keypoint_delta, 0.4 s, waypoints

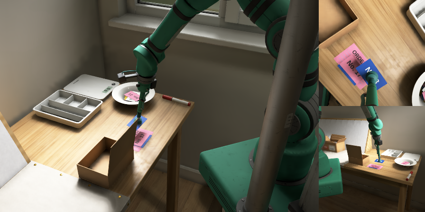R -80 759 1020, -16 98 12, -59 -19 79, 0. Camera 813, 0 56 83, 100 0 0

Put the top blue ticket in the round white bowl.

R492455635471488540478480542
